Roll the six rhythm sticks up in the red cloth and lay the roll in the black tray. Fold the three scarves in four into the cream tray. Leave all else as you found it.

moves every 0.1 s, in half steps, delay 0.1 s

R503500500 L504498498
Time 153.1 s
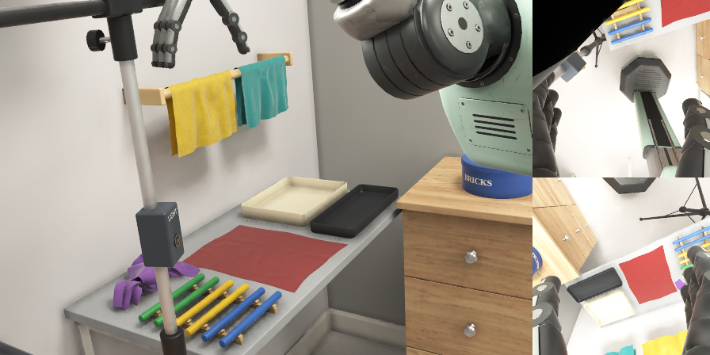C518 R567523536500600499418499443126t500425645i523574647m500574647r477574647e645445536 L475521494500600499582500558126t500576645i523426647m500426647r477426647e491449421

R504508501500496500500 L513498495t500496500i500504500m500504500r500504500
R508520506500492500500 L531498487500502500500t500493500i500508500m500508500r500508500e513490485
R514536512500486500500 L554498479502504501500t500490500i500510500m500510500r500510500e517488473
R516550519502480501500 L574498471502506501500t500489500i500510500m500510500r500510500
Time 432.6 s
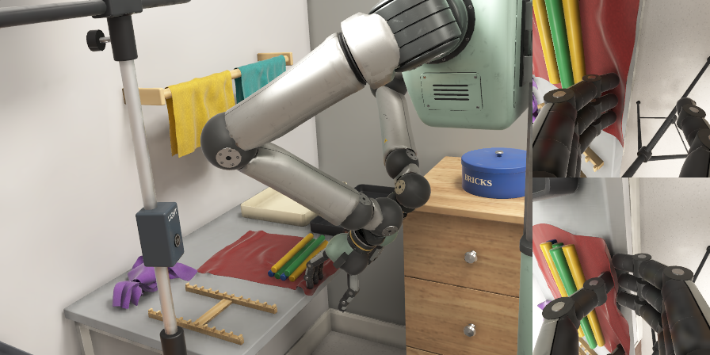C518 R542656575446576536563564457001t500485646i523501642m500504643r477501642e577565630 L519656540446576536563565458063t500569645i523489647m500489647r477489647e482559495

hold
Lt500495500
Lt500486503
Lt500482503
Lt500480502
Lt500480501
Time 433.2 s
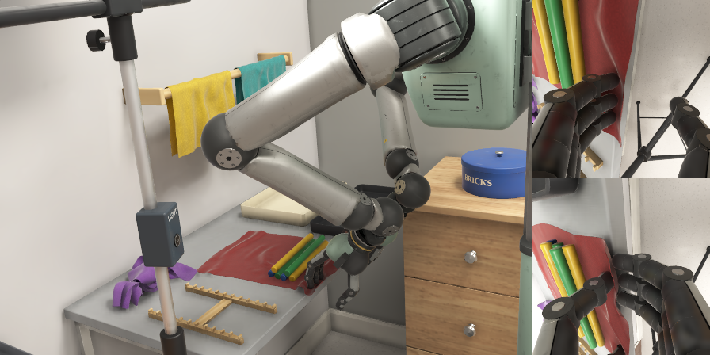C518 R542656575446576536563564457001t500485646i523501642m500504643r477501642e577565630 L519656540446576536563565458050t500556647i523489647m500489647r477489647e482559495

Lt500480500
Lt500481498
Lt500481497
Lt500482496
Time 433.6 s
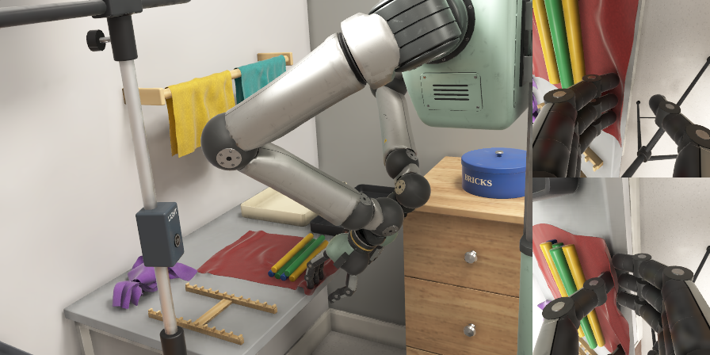C518 R542656575446576536563564457001t500485646i523501642m500504643r477501642e577565630 L519656540446576536563565458030t500537648i523489647m500489647r477489647e482559495

Lt500485497
Lt500487497
Lt500488498
Lt500489498
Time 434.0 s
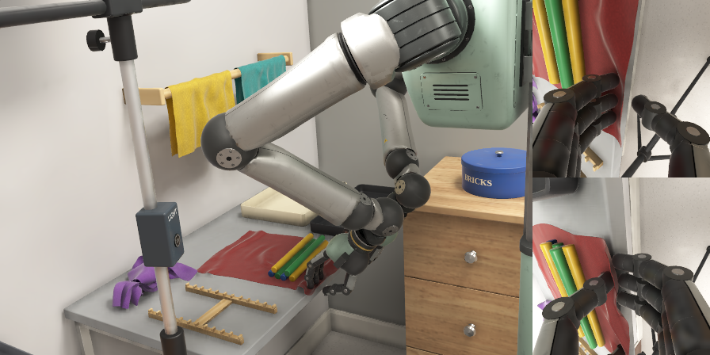C518 R542656575446576536563564457001t500485646i523501642m500504643r477501642e577565630 L519656540446576536563565458010t500517644i523489647m500489647r477489647e482559495

Lt500489497
Lt500489497
Lt500490497
hold
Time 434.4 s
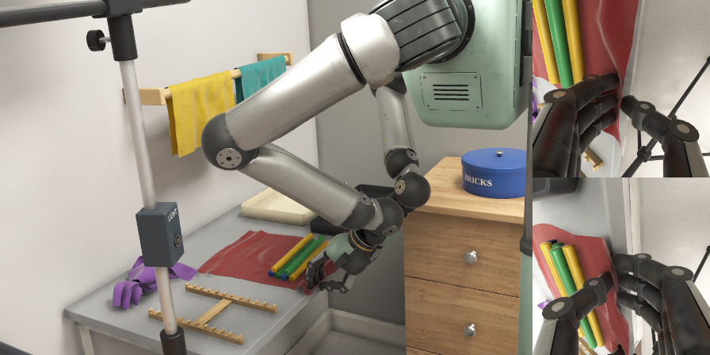C518 R542656575446576536563564457001t500485646i523501642m500504643r477501642e577565630 L519656540446576536563565458000t500507641i523489647m500489647r477489647e482559495

hold
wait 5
Rt500502499i500508505m500506504r500508505 Lt500508504i500504499m500504499r500503499
R501498498i500505505m500502504r500504505 L501498498i500507499m500508499r500506499
Ri500503504
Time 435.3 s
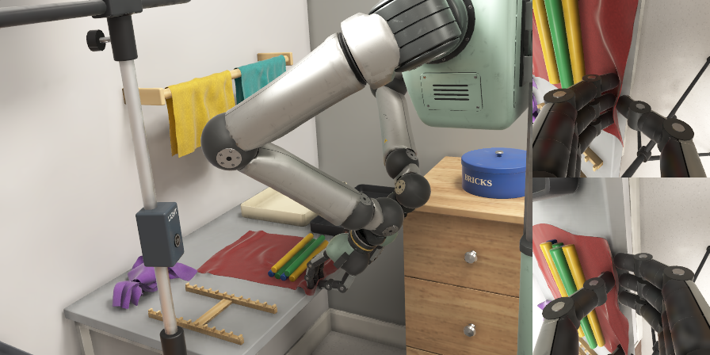C518 R542656575446577536564564457004t500486646i523505645m500508646r477506646e577565630 L519655540446576536563565458000t500507643i523490648m500489648r477490647e482559495

R500498500i500498501m500496500r500497501 L501498498i500507499m500507499r500506500
R500496500i500495500m500494500r500495500 L501498498i500508499m500508499r500506500
Ri500495500m500494500r500495500 L501498498r500506500
Rt500503499i500499499m500499499r500499499 Lt500499500i500503499m500503499r500503499
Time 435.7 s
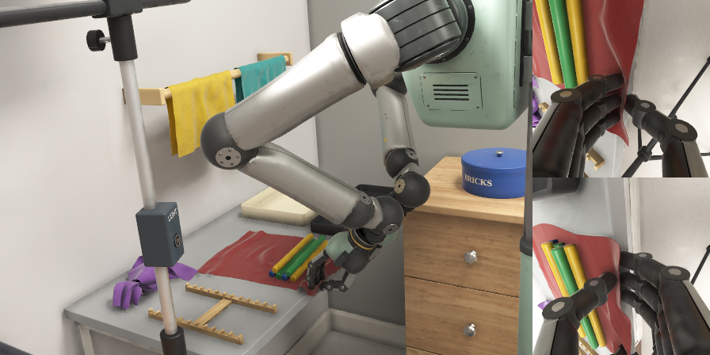C518 R542656575446577536564564457000t500486645i523503647m500504647r477503647e578565630 L519655540446576536563565458000t500511645i523494648m500493648r477494648e481559494

Rt500509497i500498498m500496497r500497498 Lt500493498i500505497m500505497r500505497
Rt500514494i500496497m500494496r500495497 Lt500488495i500508496m500508496r500507496
Rt500514494i500495498m500492496r500494497 Lt500486494i500509496m500510495r500508496
Rr500496498 Lt500488494
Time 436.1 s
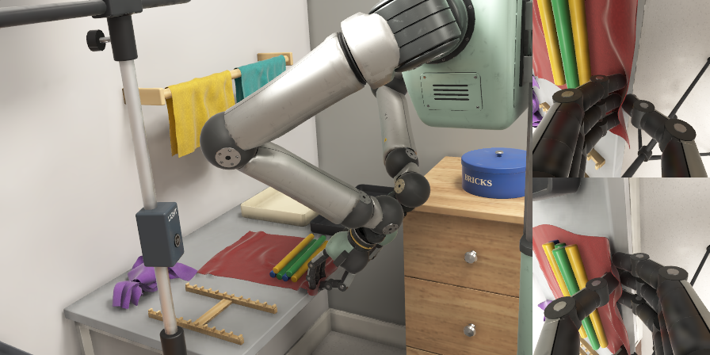C518 R542656575446577536564564457000t500490644i523499644m500506647r477499645e578565630 L519655540446576536563565458000t500509645i523496647m500493648r477496646e481559494

Rt500507497i500500501m500492497r500499499 L501502498
Rt500503499i500503502m500493498r500501501
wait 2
Rt500505498
Rt500506498i500499500m500493497r500499500
R500496500t500507497i500499499m500492497r500498499 L501500498
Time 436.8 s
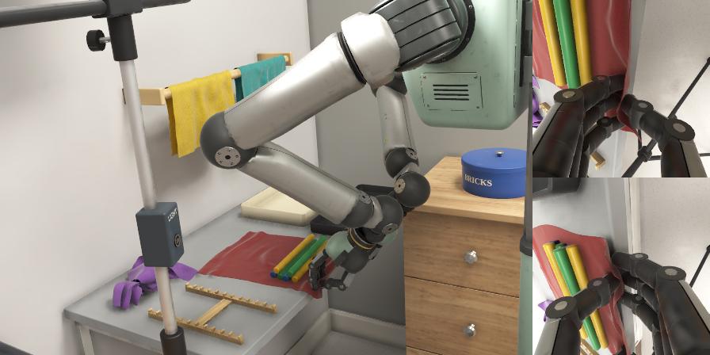C518 R542656575446577536564564457000t500490644i523500646m500507648r477499646e578565630 L519654540446576536564565458000t500508644i523497646m500492648r477502644e481559494

R499492502t500505498m500493497r500499499 L498496499498500499500
R495484504498500499500r500499500 L497492500
R492478504t500504498i500501500 L496486502498500499500
R494476505500500497500t500505498i500501500 L495482504498500499500
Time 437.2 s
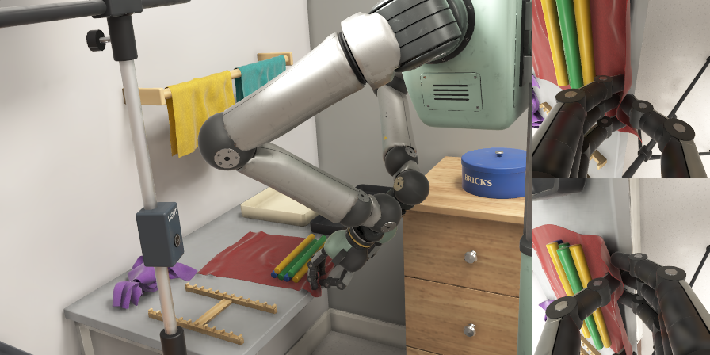C518 R541653575447577535564564457000t500490644i523499645m500507648r477500646e581564632 L518653541447577535564564458000t500508644i523501645m500492648r477502644e480558491

R493476507i500500501m500492497r500498499 L493480503500500497500
R491474506498500499500t500507497i500499500 L493480503
R490474503m500491497 L492480504498500499500
R489476505500500497500t500508496i500498499r500497498 L493482507497500498500
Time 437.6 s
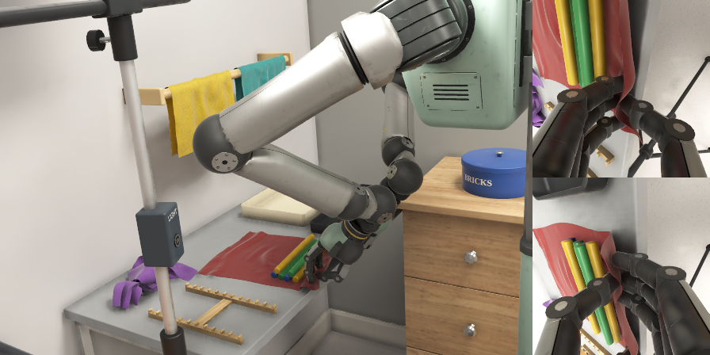C518 R539648577448578534565562456000t500490644i523499645m500507648r477499646e588566636 L517649542448578535565562457000t500508644i523501645m500492648r477502644e479558484

R488478506496500495500t500509496m500490496 L491484506496500495500
R484480506493500493500t500510496i500498499 L495484511497502490500
R480482508491500491500t500510495i500498499r500497499 L492486511495502489500
R479482509494500491500t500511495m500489495 L489486512494500491500
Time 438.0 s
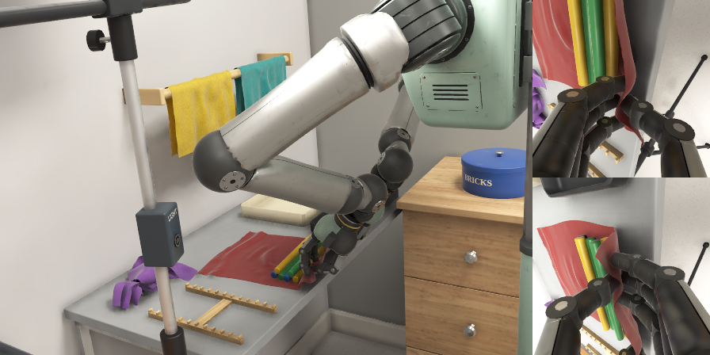C518 R536644578452581532568558455000t500491644i523498645m500507648r477498645e600572636 L515646544452581533568558455000t500508644i523502644m500492648r477502644e481563471

R478482511494500491500 L488486511494500491500
R480486515493500493500r500498499 L483490507494502491500
R478486517493500493500 L480490511494502491500
R479488519494500491500 L481490509494500491500
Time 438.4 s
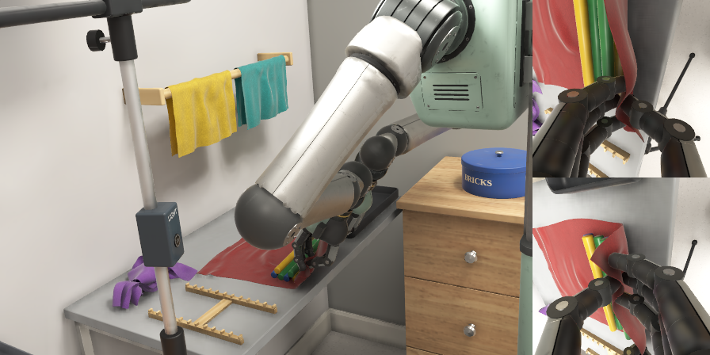C518 R531642580459587527573549452000t500492644i523497644m500508648r477497645e625591619 L512644546460587528572549451000t500507644i523502644m500492648r477502644e506584446

R482492519495502489500 L483492507492498490500
R485496518494502488500 L482496505492498490500
R486496517492502490500 L485498504492500490500
R488500516494500488500 L487498505491500489500
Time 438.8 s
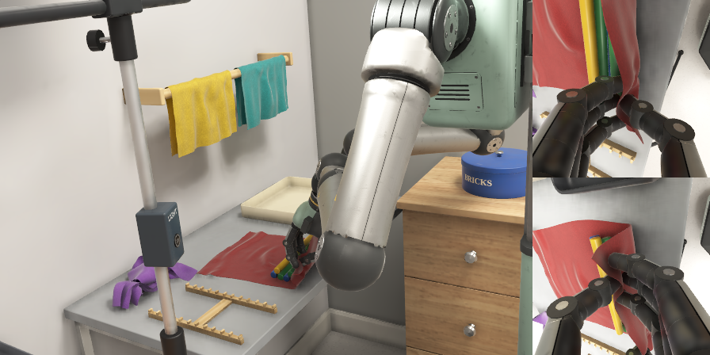C518 R527641583467592521577539449000t500492644i523497644m500508648r477499646e629601596 L508643547467592522576540449000t500507644i523500645m500492648r477502644e532597445

R487500515494500488500 L489498505491498489500
R486502512494502488500 L491500506491498489500
R488502511494502488500 L491500506491500489500
R489500512492502487500 L493500507492500487500
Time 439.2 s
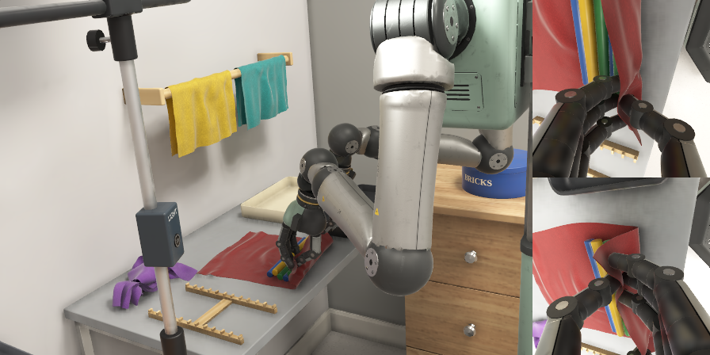C518 R525641585475595516580530448000t500492644i523497644m500508648r477500646e625604583 L506643548475595517579530447000t500507644i523499646m500492648r477502644e544602453

R489500512492502487500 L493498507492500487500
R488502511494502488500r500494497 L493498507491500489500
R488502511494500488500 L493500507491500489500
R489502509494500488500 L493500507492500487500e501506547
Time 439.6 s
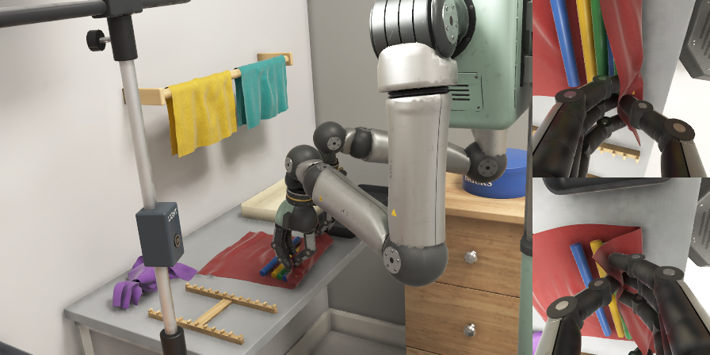C518 R522642587485598510582518446000t500492644i523497644m500508648r477501646e617605573 L505644549484598511582519446000t500507644i523499646m500492648r477502644e552604463

R491502509494502488500 L493498507492500487500e496504544
R491502509494502488500 L494498508491500489500e496500544
R493502507494502491500 L497496508492500490500
R494500505496500495500 L497496505
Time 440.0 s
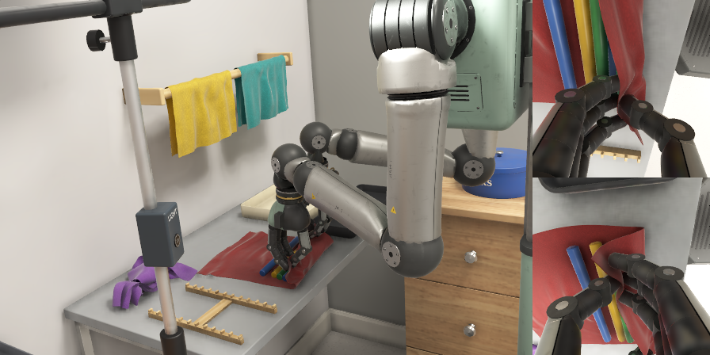C518 R520644588494600504583507445000t500492644i523497644m500508648r477501646e609604568 L503645550494600504583507445000t500507644i523498646m500492648r477502644e552605472

R497496505500500497500 L500496503498500496500
hold
hold
hold
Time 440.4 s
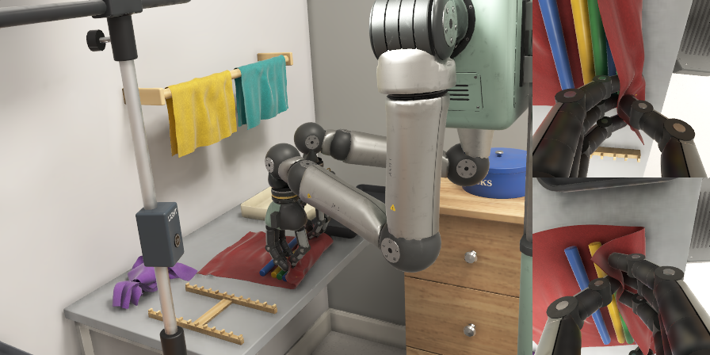C518 R520644588497600501584503445000t500492644i523497644m500508648r477501646e606603567 L503645550498600502583503444000t500507644i523498646m500492648r477502644e553605476

R498496503 L501494506
R496496502 L500494507
R496496502 L501496508
R496496502
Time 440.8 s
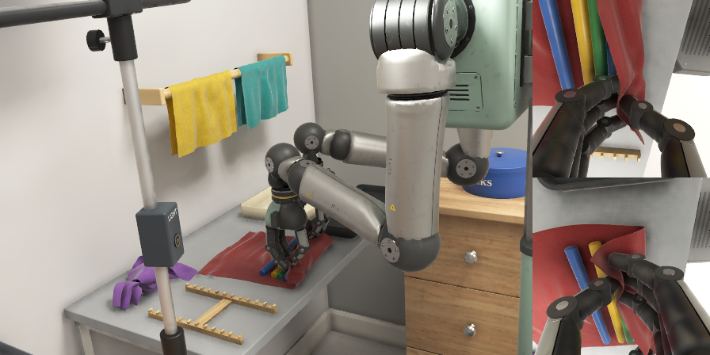C518 R520644588498600501584503445000t500492644i523497644m500508648r477501646e606603567 L503645551498600502583503444000t500507644i523499646m500492648r477502644e552605476

L503494507
hold
hold
hold
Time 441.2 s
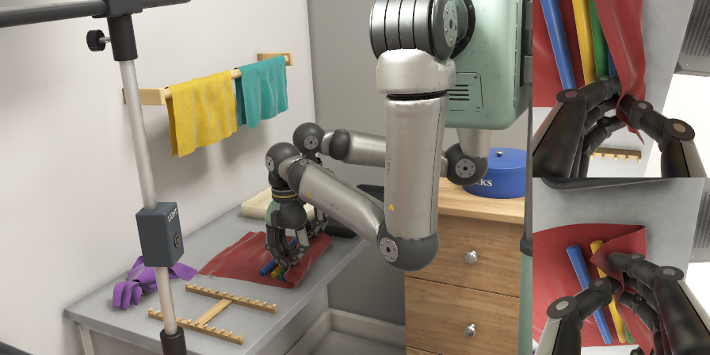C518 R519644588497600502583503445000t500492644i523497644m500508648r477500646e605603568 L503645551498600502583503444000t500507644i523500645m500492648r477502644e552605476

hold
hold
R500498500 L499498502
R499498502t500506497i500504501m500493496r500500499 Lt500495497i500499499m500507496r500496501
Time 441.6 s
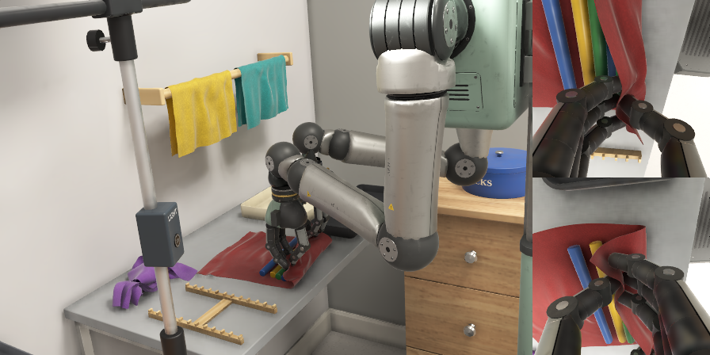C518 R519644588497600502583503445000t500492644i523497644m500508648r477499646e605603568 L503644552498600502583503445000t500507644i523500645m500492648r477502644e552605477

R496500502t500496500i500514503m500503498r500511501 L497500500t500505500i500489501m500497498r500487503
R496500502t500488501i500515502m500510499r500514501 L496500502t500512501i500482501m500490498r500484502
R496498502t500486502i500515502m500511499r500515501 Lt500514502m500489499r500484502
R498498503i500512501r500512501 L498498503i500489501m500491500r500488501
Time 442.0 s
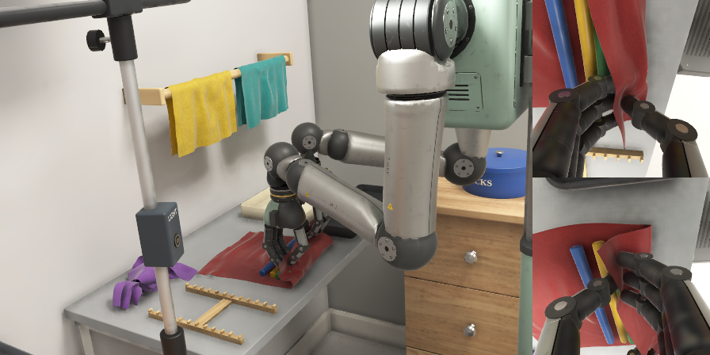C518 R518644589497600502583503445004t500489644i523507646m500511647r477507646e605603568 L502645552498600502583503445004t500511644i523492646m500489646r477493646e552605477

R499498502t500495500 Lm500496501
R497500500t500498500i500505500m500501500r500504500 L496498502t500502500m500499500
R496500502 L496500502
hold
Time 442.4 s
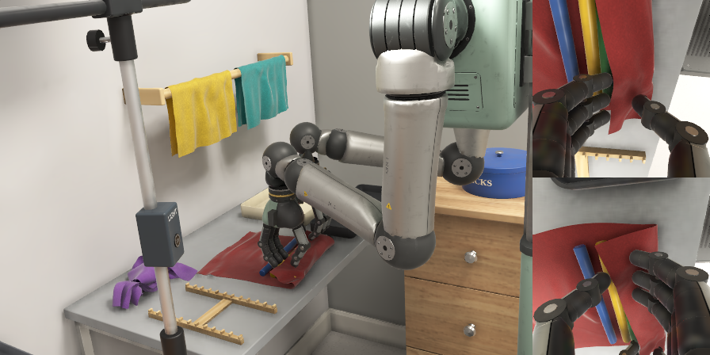C518 R517644589497600502583503445022t500479645i523518647m500519647r477519647e603603569 L501644553498600502583503445022t500521645i523481647m500481647r477481647e551605478

R500498500 L499498502
hold
hold
hold
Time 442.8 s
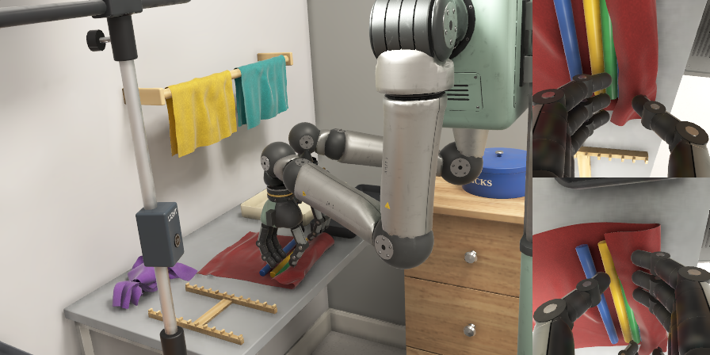C518 R517644590497600502583503445022t500479645i523519647m500519647r477519647e603603569 L500645553498600502583503444022t500520645i523481647m500481646r477481647e551605479

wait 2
R500494503t500498500i500502500m500502500r500502500 L501494498t500501500i500499500m500499500r500499500
R498490506t500495500i500505500m500505500r500505500 L500490500
R494484508t500493500i500507500m500507500r500507500 L498484503
R491480513 L495480507t500501500
R486480524i500503500 L492482519500496500500
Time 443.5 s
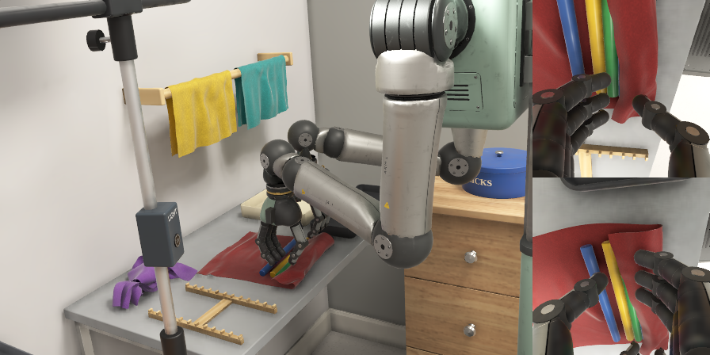C518 R516642591497600502583503445031t500475645i523524647m500524647r477524647e601602569 L500642554498600502583503444023t500521645i523480647m500480646r477480647e550604480

R479484537 L491488530500494500500
R475488549 L490494542498494499500
R474492555500500503500 L490500549498492499500
R472492556 L489502551500490497500
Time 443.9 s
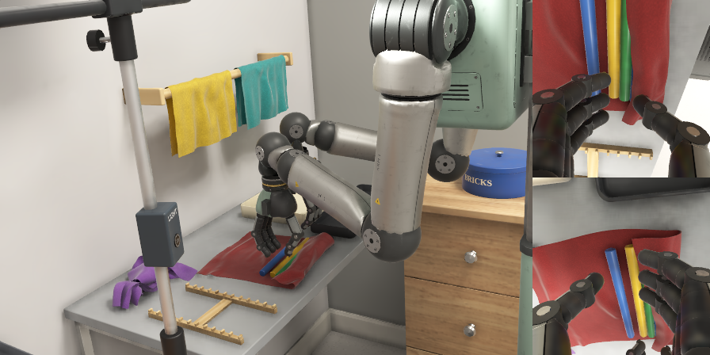C518 R510639600497600502583503445036t500472645i523526647m500526647r477526647e594600573 L497640561498600501585502448024t500522645i523480647m500480646r477480647e544603488

R472492556 L490500549500492497500
R470492552502500501500 L492504543500492497500
R469496544 L491510533
R469498534 L495512521500498500500
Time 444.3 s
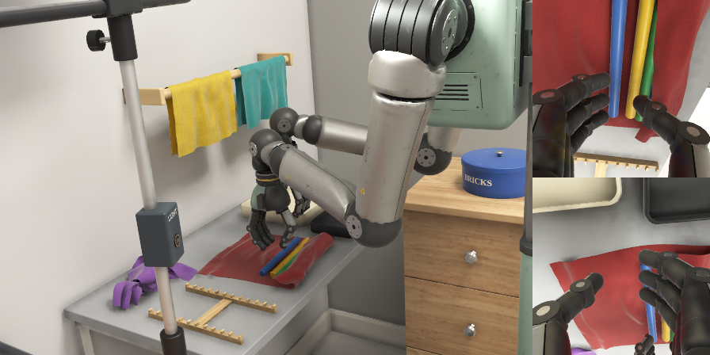C518 R505638611496600502583504445036t500472645i523526647m500526647r477526647e588598577 L495641571500600500588500453024t500522645i523480647m500480646r477480647e541601495

R467500526502500501500 L499514509
R465500522 L499516504
R466502520 L499518504
R473502518 L499514504
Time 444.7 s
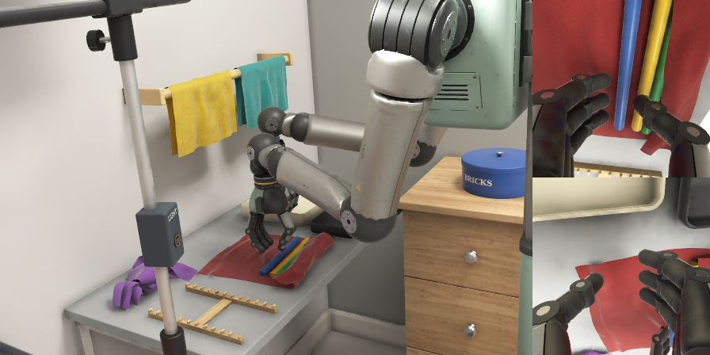C518 R496639619496600503583505445036t500472645i523526647m500526647r477526647e579593585 L494645574500600500589500454024t500522645i523480647m500480646r477480647e540600498

R482500512 L500510500
R491498506 L500504500
hold
hold
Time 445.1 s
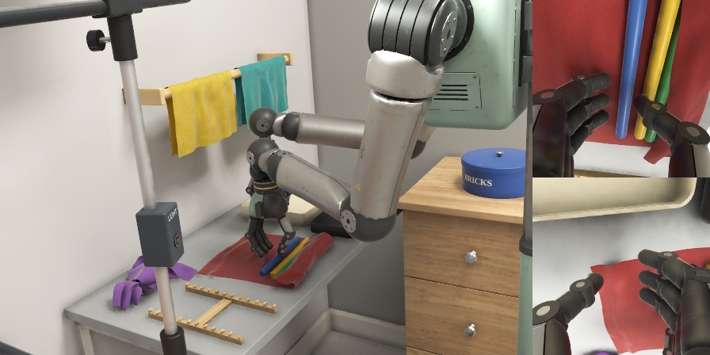C518 R492639621496600503583505444036t500472645i523526647m500526647r477526647e577591587 L494648575500600500589500454024t500522645i523480647m500480646r477480647e540600498

hold
L501500498
L501502498
L501506498
L501508498
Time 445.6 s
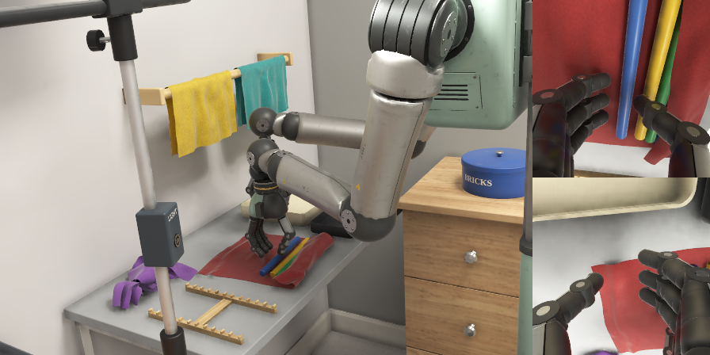C518 R492639621496600503583505445036t500472645i523526647m500526647r477526647e577591587 L494648575500600500589500454024t500522645i523480647m500480646r477480647e540600498

L501510498
L500510500
L500508500
L497504500
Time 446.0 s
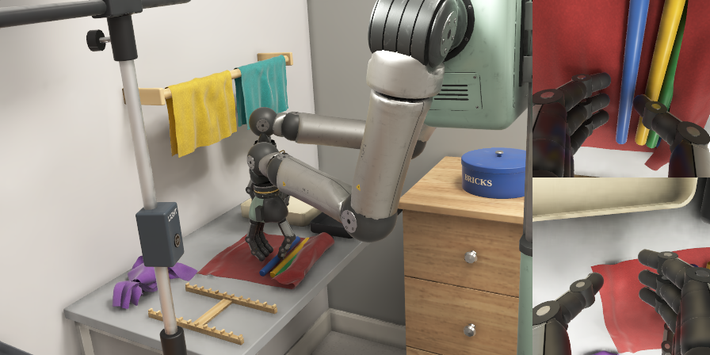C518 R492639621496600503583505445036t500472645i523526647m500526647r477526647e577591587 L493650575500600500589500454024t500522645i523480647m500480646r477480647e540600498

L497502500
L496500502
L496500502
L497502500
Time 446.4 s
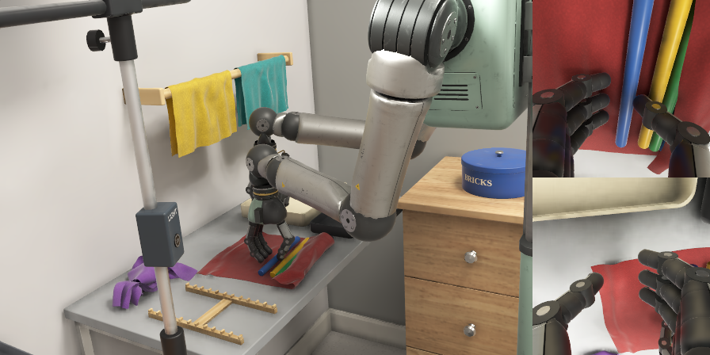C518 R492639621496600503583505445036t500472645i523526647m500526647r477526647e577591587 L493651575500600500589500454024t500522645i523480647m500480646r477480647e539600498

L498504499
L500504500
L500504500
L500502500
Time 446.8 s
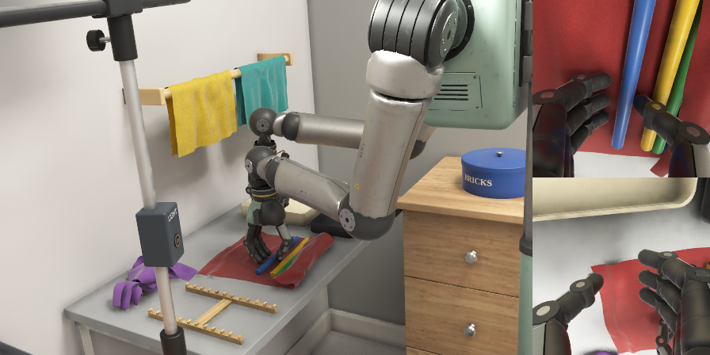C518 R492639621496600503583505445036t500472645i523526647m500526647r477526647e577591587 L492652576500600500589500454024t500522645i523480647m500480646r477480647e539600499

L500502500
L501500498
hold
hold
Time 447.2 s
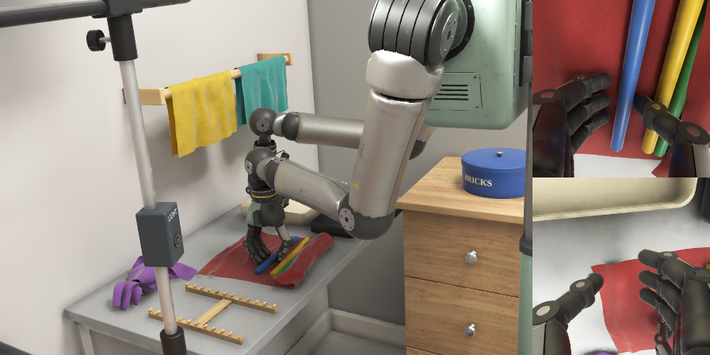C518 R492639621496600503583505445036t500472645i523526647m500526647r477526647e577591587 L492653576500600500589500454024t500522645i523481647m500480646r477480647e539600499

hold
hold
L501500498i500499500
L501502498
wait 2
Lt500499500i500501500m500501500r500501500
Lt500495500i500504500m500504500r500505500
Li500505500
Lt500495500m500504500r500505500
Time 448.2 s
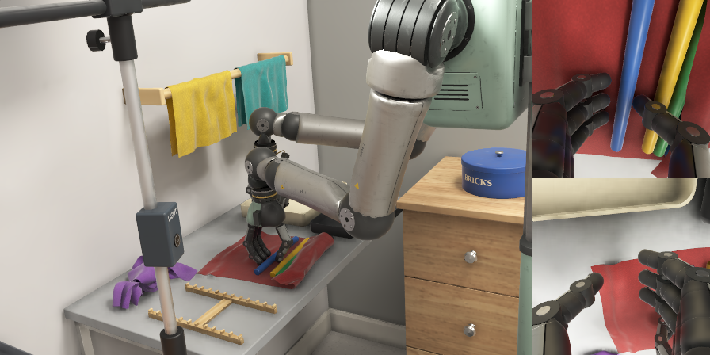C518 R492639621496600503583505445036t500472645i523526647m500526647r477526647e577591587 L492653576500600500589500454022t500521645i523481646m500481646r477481646e539600499

Lt500495500i500505500m500504500r500505500
Lt500495500i500505500m500504500r500505500
Lt500497500i500505500m500505500r500505500
Lt500500499i500500499m500505500r500499500
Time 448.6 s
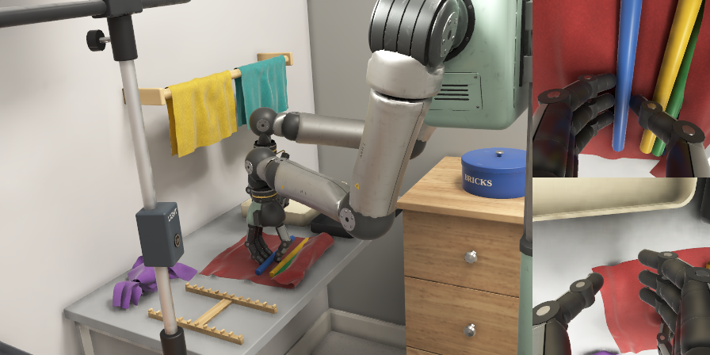C518 R492639621496600503583505445036t500472645i523526647m500526647r477526647e577591587 L492653576500600500589500454014t500517645i523486647m500486646r477486647e539600499

Lt500497499i500501499m500501500r500502499
Lt500493498i500503499m500502499r500503499
Lt500490497i500505499m500503499r500505499
Lt500489496m500504498r500506498
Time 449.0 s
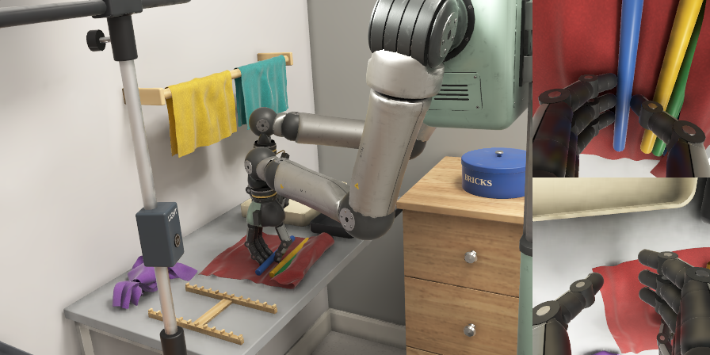C518 R492639621496600503583505445036t500472645i523526647m500526647r477526647e577591587 L492653576500600500589500454013t500517645i523487646m500487647r477487647e539600499

Li500505498
Lr500505498
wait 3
L501496498
L501490498
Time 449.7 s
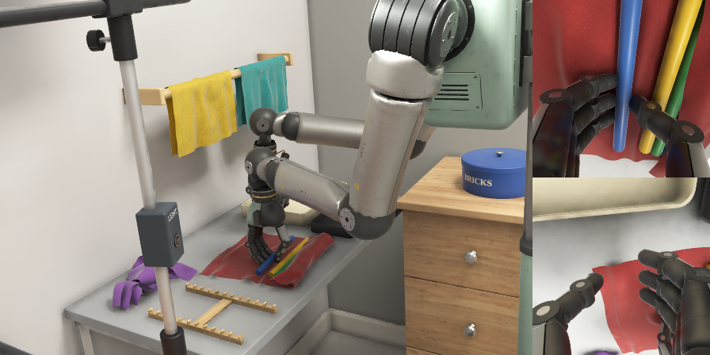C518 R492639621496600503583505445036t500472645i523526647m500526647r477526647e577591587 L492653576500600500589500454012t500517645i523487646m500487646r477488647e539600499

L501482498
L504476498
L504474498
L505476496
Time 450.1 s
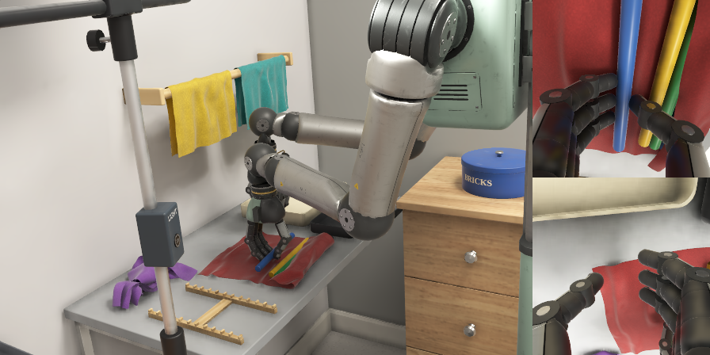C518 R492639621496600503583505445036t500472645i523526647m500526647r477526647e577591587 L492650576500600500589500454012t500517645i523487646m500487646r477488647e539600499

L513478492500502497500
L524482487497504493500
L530486485496504492500
L534490483494506491500
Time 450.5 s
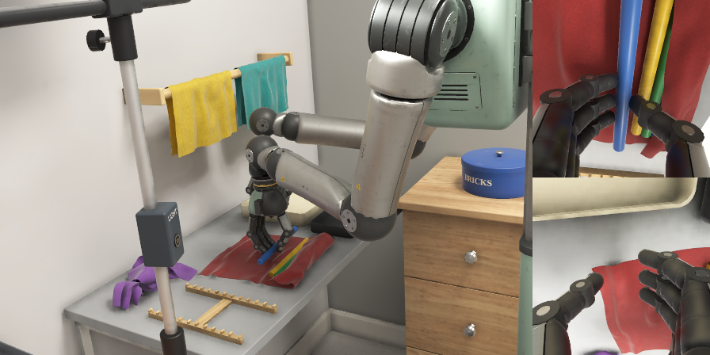C518 R492639621496600503583505445036t500472645i523526647m500526647r477526647e577591587 L495645574503600499588497452011t500517645i523487646m500487646r477488647e541600498

L529496484
L521502488498502496500
L514510490
L509512494498500499500
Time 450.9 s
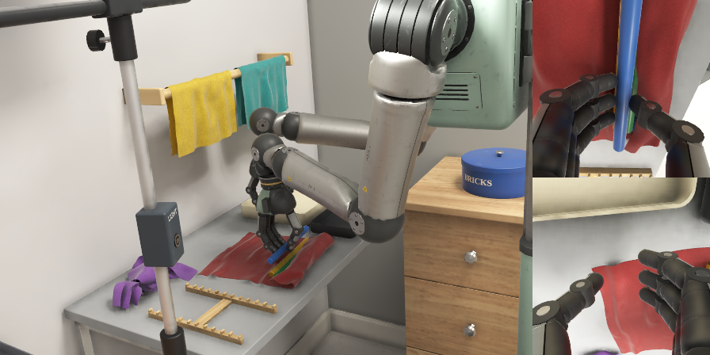C518 R492639621496600503583505445036t500472645i523526647m500526647r477526647e577591587 L501645571507600496586492450011t500517645i523487646m500487646r477488647e543601497

L506510495
L505506496
hold
hold
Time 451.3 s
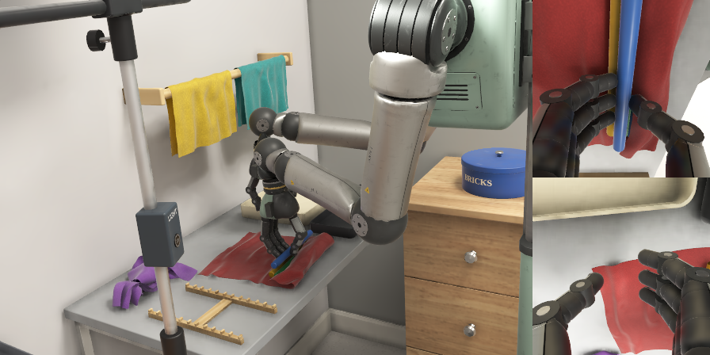C518 R492639621496600503583505445036t500472645i523526647m500526647r477526647e577591587 L502647570507600496586491450011t500517645i523487646m500487646r477488647e544601496

hold
L498500499
L496500502
L494500505502500501500
L491500506
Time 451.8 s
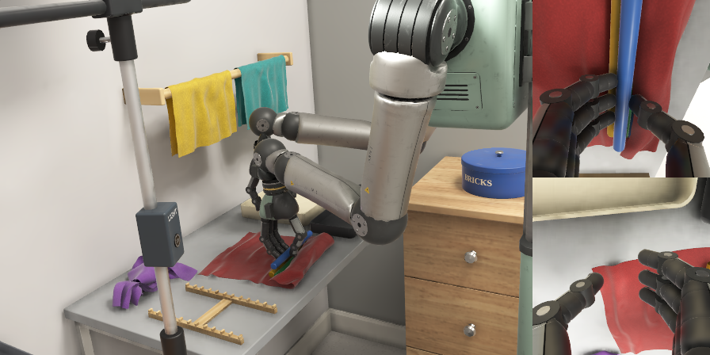C518 R492639621496600503583505445036t500472645i523526647m500526647r477526647e577591587 L501647570507600496586491450011t500517645i523487646m500487646r477488647e544601497

L492502504502500501500
L495504504
L499504502500500503500
L501504498
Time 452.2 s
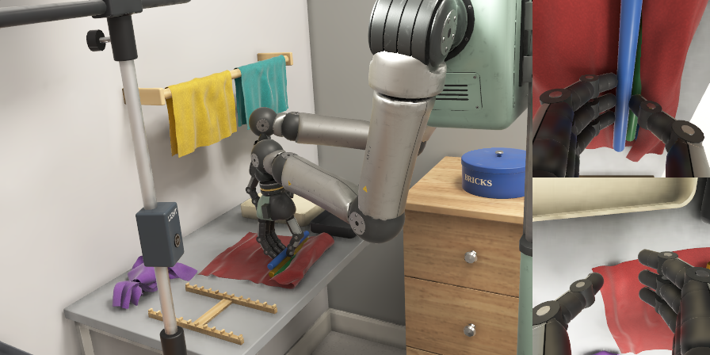C518 R492639621496600503583505445036t500472645i523526647m500526647r477526647e577591587 L500648572507600496586492450011t500517645i523487646m500487646r477488647e543601497

L502504497
hold
L501500498
hold
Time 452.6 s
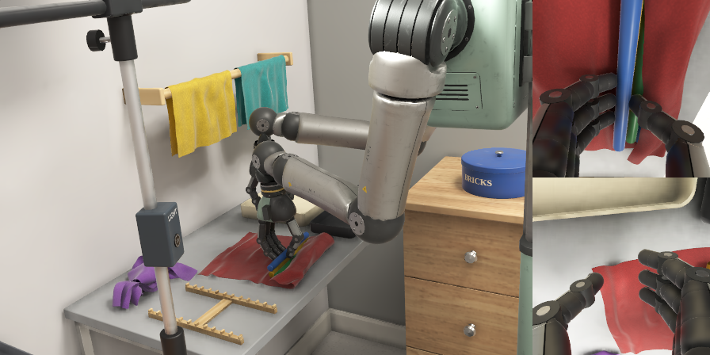C518 R492639621496600503583505445036t500472645i523526647m500526647r477526647e577591587 L500649572506600496586493450011t500517645i523487646m500487646r477488647e543601497

hold
hold
hold
hold
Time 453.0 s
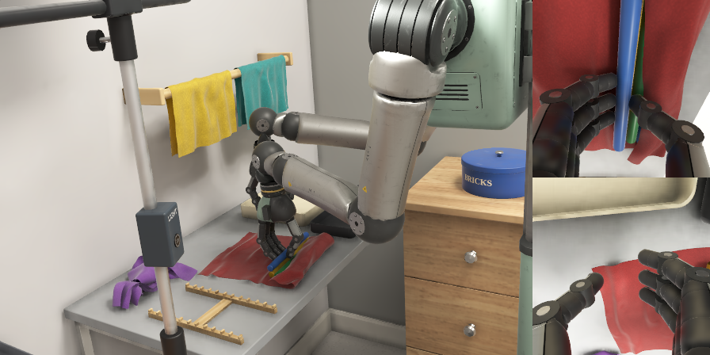C518 R492639621496600503583505445036t500472645i523526647m500526647r477526647e577591587 L500649572506600496586493450011t500517645i523487646m500487646r477488647e543601497

hold
L501500498
hold
hold
